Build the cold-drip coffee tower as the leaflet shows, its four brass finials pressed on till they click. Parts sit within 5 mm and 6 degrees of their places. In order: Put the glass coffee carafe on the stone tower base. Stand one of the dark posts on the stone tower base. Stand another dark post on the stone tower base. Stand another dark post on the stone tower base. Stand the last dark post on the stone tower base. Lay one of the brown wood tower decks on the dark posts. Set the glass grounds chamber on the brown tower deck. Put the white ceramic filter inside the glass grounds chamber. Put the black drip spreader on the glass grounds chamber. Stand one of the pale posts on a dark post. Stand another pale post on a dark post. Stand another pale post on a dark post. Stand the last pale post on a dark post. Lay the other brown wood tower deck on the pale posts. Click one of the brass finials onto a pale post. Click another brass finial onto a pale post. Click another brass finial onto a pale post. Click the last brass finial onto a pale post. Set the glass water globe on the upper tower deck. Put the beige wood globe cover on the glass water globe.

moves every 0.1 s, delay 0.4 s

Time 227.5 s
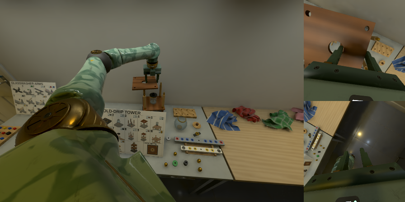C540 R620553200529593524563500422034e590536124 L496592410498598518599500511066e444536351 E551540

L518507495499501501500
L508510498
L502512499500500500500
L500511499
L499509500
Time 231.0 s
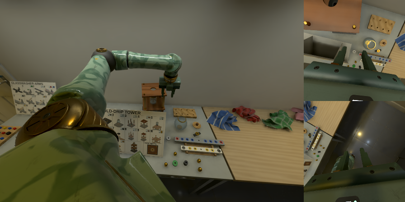C540 R620553200529593524563500422034e590536124 L521595371501598518600500493046e449535352 E551540

L512521451499507500500
L511528454499506499500
L509536461499505499500
L507543469499505500500
L505548478
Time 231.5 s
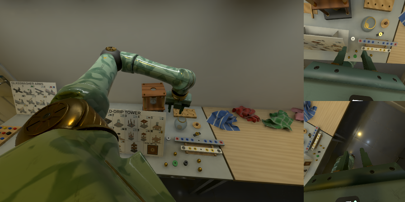C540 R621553200529593524563500422034e590536124 L529600343503598518598500479046e459534353 E551540

L504552485500502499500
L502554492
L501554497
L500552500
L500548500
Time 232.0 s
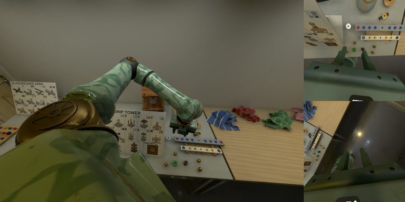C540 R621553200529593524563500422034e590536124 L534621324505599516595500470046e474544352 E551540

L500537500
L499524501
L499512501
hold
hold
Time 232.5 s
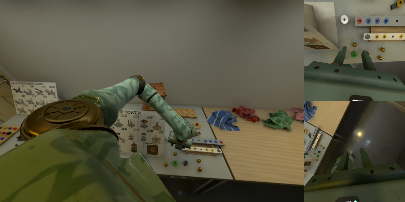C540 R621553200529593524563500422034e590536124 L535649321505598517595500469046e479562348 E551540

hold
hold
L501508500
L502517500e506507496
L503524500
L504528499
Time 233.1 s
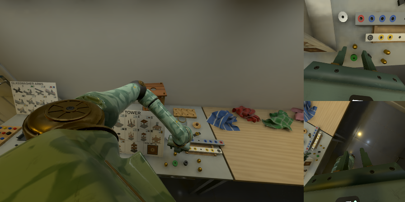C540 R621553200529593524563500422034e590536124 L534656321506598517595500469046e479566347 E551540

L502527499
L500522499
L500515500
L500510500
hold
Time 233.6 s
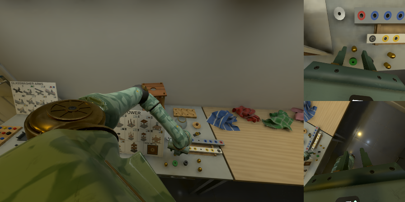C540 R620553200529593524563500422034e590536124 L536666321505598517595500469046e482571344 E551540

L500501500
hold
L500499500499500500460
L500499500499500500460
L500500500500500500462
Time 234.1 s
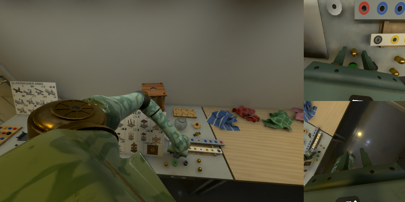C540 R621553200529593524563500422034e590536124 L536674321505598517595500469046e483576341 E551540

hold
hold
hold
L499489500
L499477500
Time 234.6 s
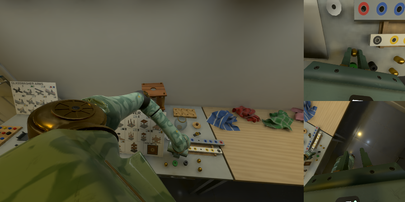C540 R621553200529593524563500422034e590536124 L536674321505599516595500469019e483576341 E551540

L499463500e496477512
L500453500
L500447501
L499444501
L499443500
L499444501
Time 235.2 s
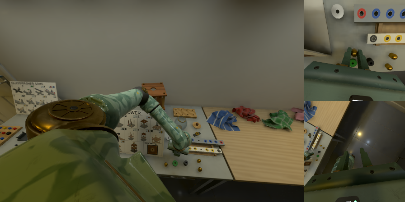C540 R621553200529593524563500422034e590536124 L536664321506598516595499469019e482570344 E551540

L498445504
L497445507
L493447513501500501500
L489450520
L485455529
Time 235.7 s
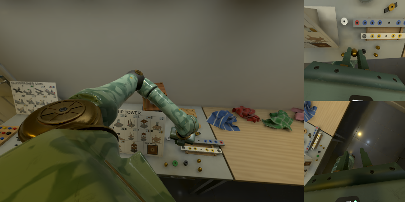C540 R621553200529593524563500422034e590536124 L536635321506598516595499469019e477553350 E551540

L482462536
L479470542
L477477546
L475484548
L475488548
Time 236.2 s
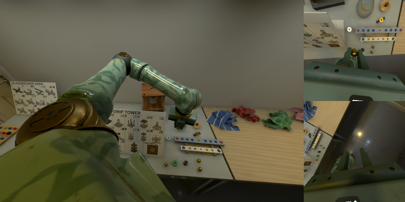C540 R620553200529593524563500422034e590536124 L531607330506598517595499469019e465537353 E551540

L475490549
L475490549
L475491549
L475491549
L475490549
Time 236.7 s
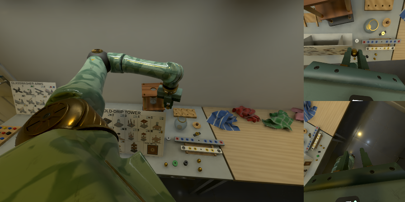C540 R621553200529593524563500422034e590536124 L518596354506599516595500469019e443536351 E551540

L475490549
L475491549501500500500
L475491549
L475491550e506496503
Re500501500 L475491550e511494504
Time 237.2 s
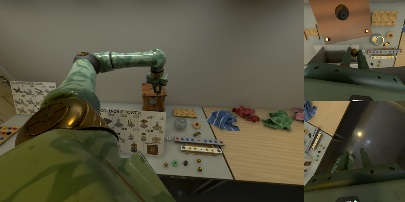C540 R621553200529593524563500422034e590536124 L504591381506599516595500469019e433537348 E551540

L476491548
L478493544
L483502535
L489513524
L495518513
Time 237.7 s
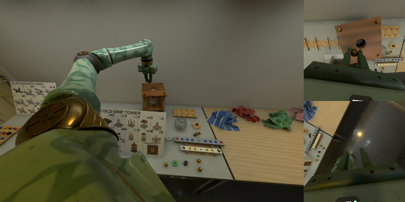C540 R621553200529592524563500422034e590536124 L489586407506599515595499469019e434536348 E551540

L499518505
L500511501
hold
L500500499
hold
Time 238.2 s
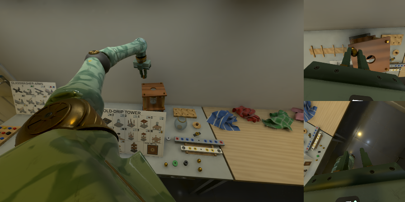C540 R620553200529593524563500422034e590536124 L481589423506599516595499469019e443537351 E551540

L500501499
L499507496
L498513494
L498515495
L499513498
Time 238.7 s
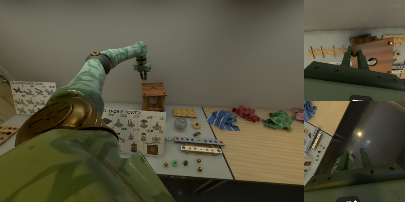C540 R620553200529593524563500422034e590536124 L480592423506598517595500469019e443538351 E551540

L500511500
L501510500
L500506499
hold
hold
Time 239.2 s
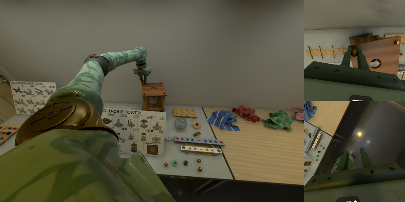C540 R620553200529593524563500422034e591536124 L480599422505598517595500469019e440540350 E551540

hold
L500505501
L500508501
L500510500
L499512501
hold
